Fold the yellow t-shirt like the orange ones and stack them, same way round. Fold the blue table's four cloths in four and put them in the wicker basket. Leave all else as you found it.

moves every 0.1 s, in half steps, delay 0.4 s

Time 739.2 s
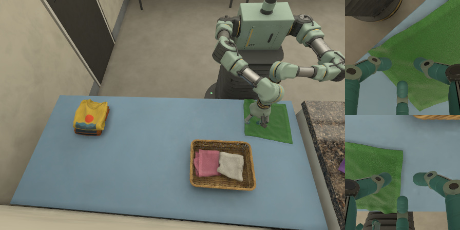C560 R587717361500600499418501558037t500473646i522513646m477513646e548654421 L616731405501600505596500472037t500527646i523487646m477486647e684677405

L533488473495546504500
R503500503 L533492473496548501500
L530494472498550501500
R501500502 L531494469500552500500
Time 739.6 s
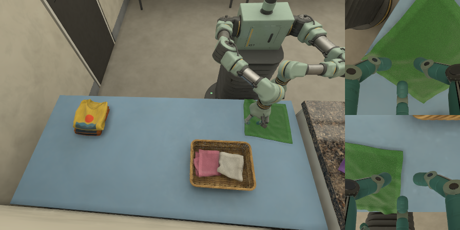C560 R587718361500600499418501558037t500473646i522513646m477513646e548654420 L622727400501600502587500450037t500527646i523487646m477486647e691672406

R501500502 L530494465500552500500
R501500502 L529496463500552500500
R503502501500502500500 L529496463500552500500
R503504501 L528496462500552500500
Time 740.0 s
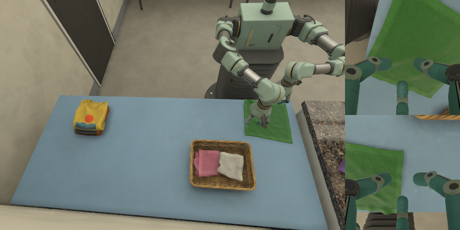C560 R587718361500600499418500558037t500473646i522513646m477513646e548654420 L627726395500600500571500429037t500527646i523487646m477486647e696669408

R503506501 L528494462500552500500
R503506501500502500500 L528496460500552500500
R504506500 L528496460498552501500
R505508502500502500500 L525496459498552501500
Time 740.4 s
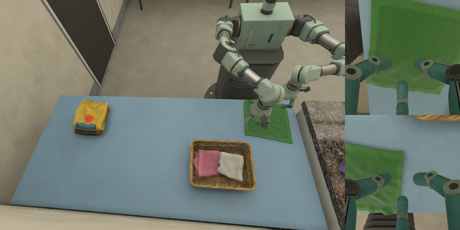C560 R587718360500600499418500558037t500473646i522513646m477513646e548654420 L632725389500600501548501412037t500527646i523487646m477486647e699666409

R505510502 L523496459498550501500
R504510500500502500500 L521496460499550498500
R504512500 L519496461499550498500
R504512499500502500500 L517496459499550498500
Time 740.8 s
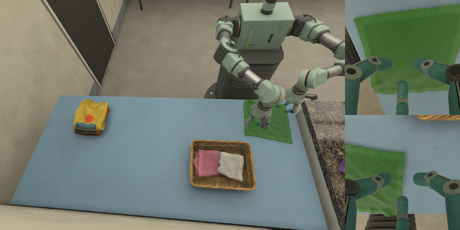C560 R588720360500600500419500559037t500473646i522513646m477513646e549655420 L636725382500600501521501402037t500527646i523487646m477486647e701664410

R504512500 L515496460500548500500
R504512500500502500500 L515496460498546501500
R506512500 L514496463498546501500
R506514500 L513498465498546501500
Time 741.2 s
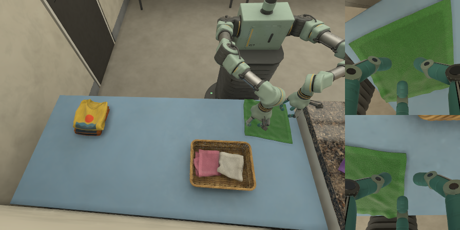C560 R589722360500600500420500559037t500473646i522513646m477513646e550657419 L640725375500600501493501400037t500527646i523487646m477486647e701663410

R506514500500502500500 L509498467500546500500
R504514500 L507500467500544500500
R504514500 L506502470500542500500
R504514500497502499500 L506506470500540500500
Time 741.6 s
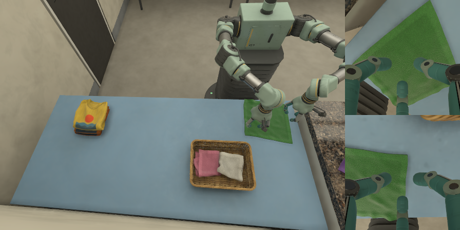C560 R590724359500600500420500560037t500473646i522513646m477513646e551658419 L642725369500600500468500405037t500527646i523487646m477486647e700662410

R506514500 L506508470500540500500
R506512500 L504512471500538500500
R504512500500502500500 L503512473498538501500
R504512500 L503512473498536501500
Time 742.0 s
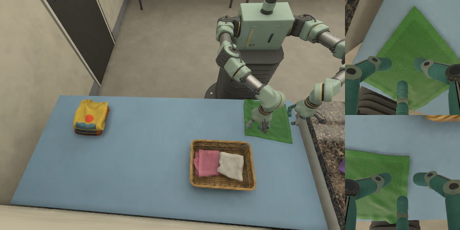C560 R591727358500600500421500561037t500473646i522513646m477513646e552660418 L644725363500600501446501416037t500527646i523487646m477486647e697661410

R504512500 L504512475498534501500
R504512500500502500500 L502514476499532498500
R504512500 L502514476499530498500
R504510500 L500514478499528498500
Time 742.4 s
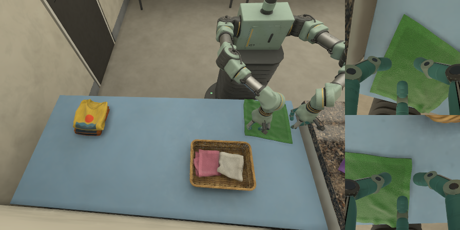C560 R592729358500600499421501562037t500473646i522513646m477513646e553662417 L644727358500600501430500429037t500527646i523487646m477486647e694663409

R504510500 L499512479498528501500
R503508501 L499512481498526501500
R503508501500502500500 L500510483500524500500
R503508501 L501510485500522500500
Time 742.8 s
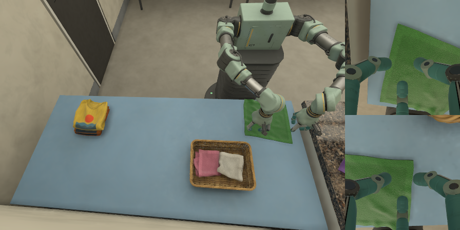C560 R593732357500600500422500562037t500473646i522513646m477513646e554663417 L645730354501600500418501443037t500527646i523487646m477486647e691664408

R503506501 L498508488500518500500
L499506492500512500500
hold
R500498504
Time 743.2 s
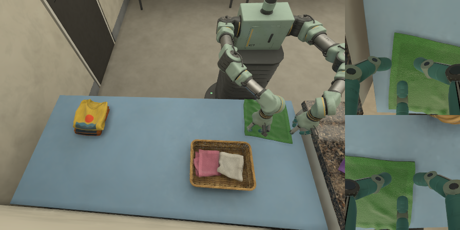C560 R593733357500600500422500563037t500473646i522513646m477513646e555665416 L645732350500600500411500455037t500527646i523487646m477486647e688666407

hold
hold
hold
hold
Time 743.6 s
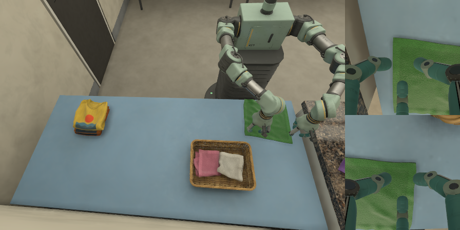C560 R594734357500600500422500563037t500473646i522513646m477513646e556666416 L645733348500600500408500461037t500527646i523487646m477486647e685667406

hold
R498498505 L498496505
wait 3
L499498503
hold
hold
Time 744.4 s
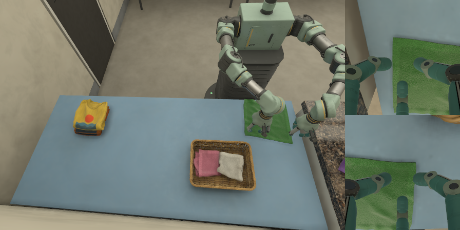C560 R594735357500600500422500563037t500473646i522513646m477513646e555666416 L644733348500600500408500461037t500527646i523487646m477486647e685667406

R499504503t500497500i503502500m498501500 L498508501500502500500t500502500i502499500m498499500
R498514501500502500500 L495518498500506500500
R500526500 L493530492498508501500
R499534498500504500500 L489538489498510501500
R499540498500504500500 L491544486498512501500
R500544500500504500500 L491548488500512500500
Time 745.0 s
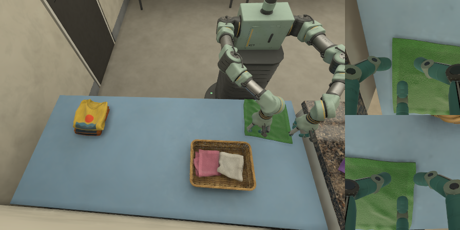C560 R594735357500600500422500563039t500472646i524514646m476514646e555666416 L644734348500600500408500462039t500528646i523486646m476486647e685668406

R500544500498504501500 L492548490500512500500
R501544502 L493548494
R499542503 L495544498498506501500
R499538503 L497540499
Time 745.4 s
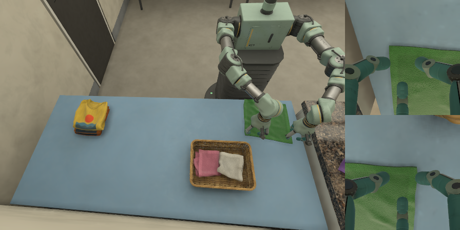C560 R594741356500600500424500565042t500470646i525515646m475514646e556669416 L643740346500600500406500467042t500529646i524486646m475485647e682672405

R500534504 L500532500
R499526503500500500500 L501526502
R500516504
L500506504
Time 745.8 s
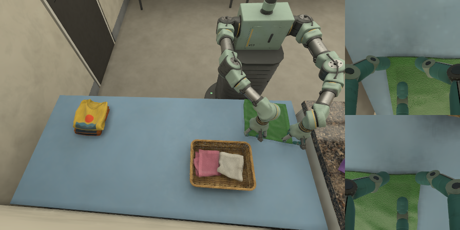C560 R594748356500600500425500566042t500470646i525515646m475514646e557674415 L641748344500600500404500471042t500529646i524486646m475485647e678677405

R500500504
hold
hold
hold
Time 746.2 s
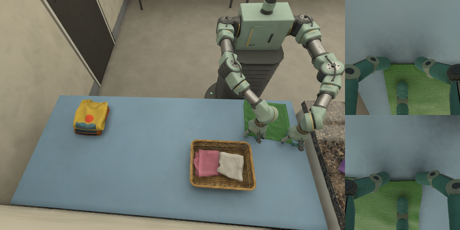C560 R594752356500600500425500566042t500470646i525515646m475514646e557677415 L642753344500600500404500472042t500529646i524486646m475485647e677681404

hold
R499500503 L500500504
R500502504 L500502504
R500504504 L500506504
R500506504 L500506504
R499506503 L500508504
R499506503 L500508504
R499508503
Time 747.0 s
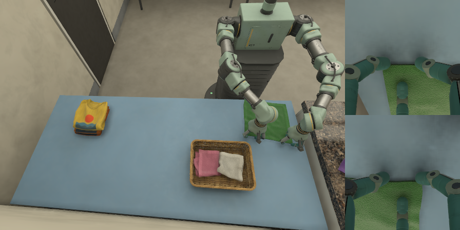C560 R594753356500600500425500566042t500470646i525515646m475514646e557678415 L641753344500600500404500472042t500529646i524486646m475485647e677681404

Rm499501501 L501506504
hold
hold
Rt500504500i497498500m502499501 Lt500496500i497502500m501501501
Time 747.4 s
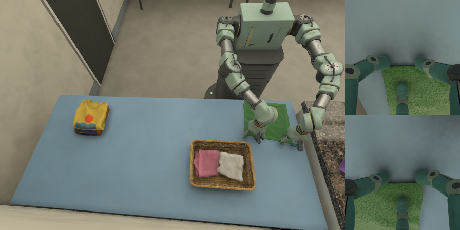C560 R594754356500600500425500566042t500470646i525515646m475514646e557678415 L641754344500600500404500472041t500529646i524486646m476485646e677682404

Lt500495500i496502500m502501501
R499504503t500504500i497498500m503498501 Li496502500
Rt500504500i497498500 Lt500495500i496502500m503501501
Rt500504500i497498500m503498501 Lt500495500i496503500m503501501
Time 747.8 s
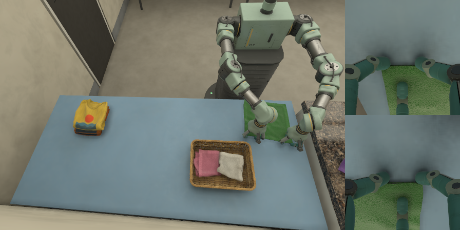C560 R594754356500600500425500566042t500470646i525515646m475514646e558679415 L642754344500600500404500472041t500529647i524486646m476486646e676682404

Rt500504501i497498501 Lt500495500i496503500m502501501
Rt500504501i497498501m503498501 L501502502t500495500i496503500m502502501
Rt500505500i496498500m503498501 Lt500495500i496502500m502502501
Rt500506500i495497500m503498501 L501504502t500495500i496502500m502502501
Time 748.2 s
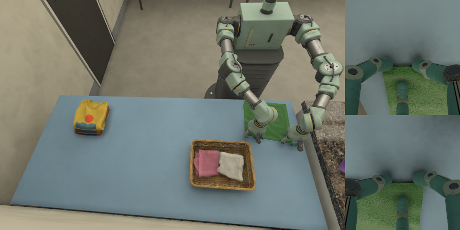C560 R594754356500600500425500566035t500475646i522513646m478513646e558679415 L642754344500600500404500472033t500524646i521488646m478487646e676682404

Rt500506500i495497500m503498501 Lt500495500i496502500m503501501
R499502503t500506500i495497500m503498501 L499504503t500495500i496502500m503501501
Rt500506500i495497500m503498501 Lt500495500i496503500m503501501
Rt500506500i495497500m503498501 Lt500495500i495503500m503501501
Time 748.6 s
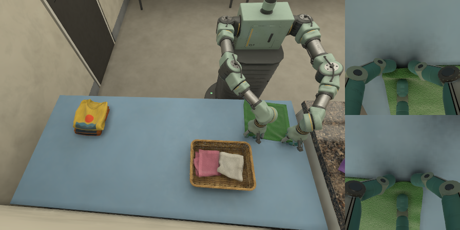C560 R594754356500600500425500566026t500480647i519511647m481511646e558679415 L642754344500600500404500472023t500517647i516491647m481489646e676682404

R498504501t500506499i495497499m504498500 L501502502t500495500i495503500m502502501
Rt500507499i494497499m504498500 Lt500495500i495503500m502502501
Rt500507499i494497499m504498500 L501504502t500494499i494504499m503502501
Rt500502499m500500501 Lt500498499i497502499
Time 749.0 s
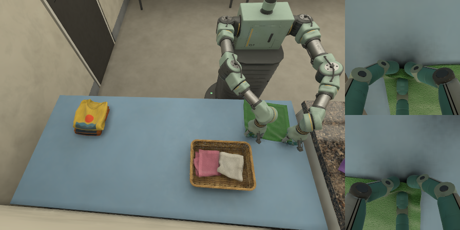C560 R594754356500600500425500566014t500487647i513508647m485508646e558679415 L641754344500600500404500472013t500511647i512493647m485491646e676682404

Rt500515492i483490490m515491492 Lm504503500
Rt500527482i469482475m529483478 L501504502t500491495i490507494m507504496
R497504503t500535474i461477461m537478465 Lt500478488i475515482m521512486
Lt500468478i464521466m532518472
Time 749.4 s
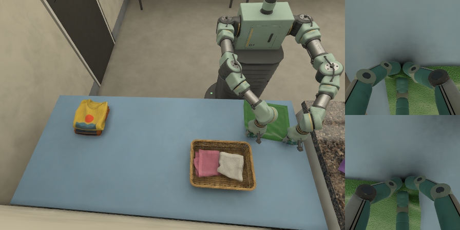C560 R594754356500600500425500566008t500491648i511507648m488507647e558678415 L641754344500600500404499472008t500509648i510494648m487492646e676682404

Rt500533475 Lt500466474i461523460m535520467
R498504505 Li461524461m534520468
L501502504t500467475
L501504504
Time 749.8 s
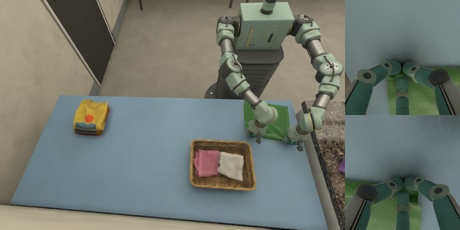C560 R594754355500600500425500566004t500493647i509506647m490507646e558679415 L641754344500600500404500472005t500509648i509494648m489494646e676682404

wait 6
R497506503
L501506504
hold
R497504503 L501504504
hold
hold
hold
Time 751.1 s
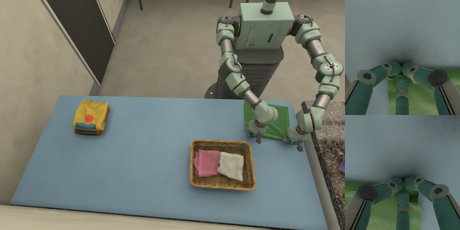C560 R594754355500600499425501566004t500493647i509506647m490507646e558678415 L641754344499600499404499472003t500507647i508494647m490494645e676682404

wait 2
R497498499 L500498500
R495490493 L499490496500498500500
R496482489500498500500 L497480493
R495472487 L497470493500496500500
R497464493498496501500 L499460498497496499500
R498456501496496501500 L502454506496496500500
R500452511494496502500 L503450514494498500500
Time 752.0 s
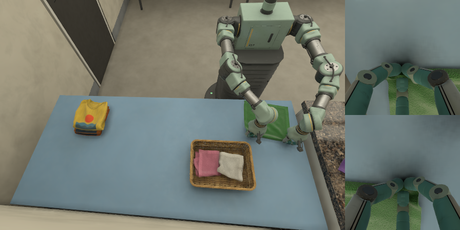C560 R594754355500600500425500566004t500493647i509506647m490507646e558679415 L641754343499600500404499472002t500507647i506494647m489494645e676682404

R500448517493498503500 L504448522492498501500
R502450523492498501500 L504448528493498503500
R502452527490498502500 L506452534493498503500
R505456537490498502500 L507456542493498503500
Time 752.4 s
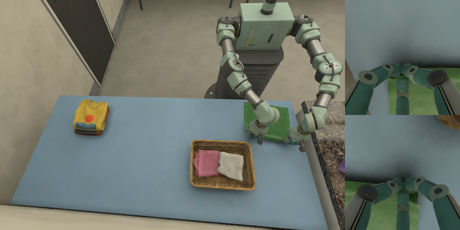C560 R593749353500600499424500565004t500493647i508506647m490507646e560676415 L641749342500600499405499470002t500506647i506495647m489494645e675679404

R507460547490498502500 L509460548490500502500
R510464554490500502500 L510464556490500502500
R510470560490500502500 L512468560490500502500
R511476562490500502500 L511474562490500502500
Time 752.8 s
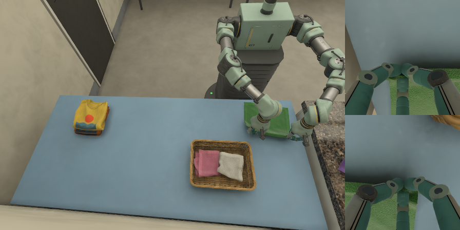C560 R594742355499600495423502564004t500493647i509506647m490507646e554669416 L642742345499600495405497468002t500506647i506495647m489494645e684673405

R511480562490500502500 L510480560490500502500
R509484559490500502500 L511486558490500502500
R510486556493500503500 L510488556491500504500
R510490554493500503500 L509490552491500504500i464523462
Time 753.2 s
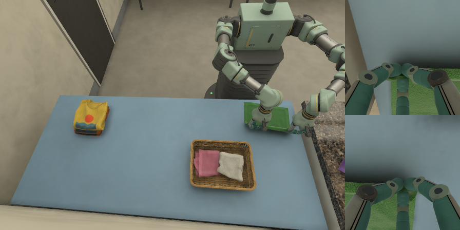C560 R595736362498599489423505563004t500493647i509506647m490507646e547663418 L643736352498599489405494469002t500506647i506495647m489494645e695667408

R509492552493500503500 L508492550491500504500
R508494548490500502500 L509492548492500501500
R505494543492500501500 L508494544492500501500
R506496538494500500500 L506494538494500500500
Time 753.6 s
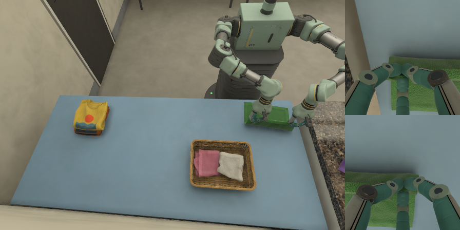C560 R597733371497599483423508563004t500493647i509506647m490507646e543658420 L645734361497599483405492469002t500506647i506495647m489494645e704665411

R503496531494500502500 L506496532494500500500
R502498523496500501500
R500498513 L500498513
hold
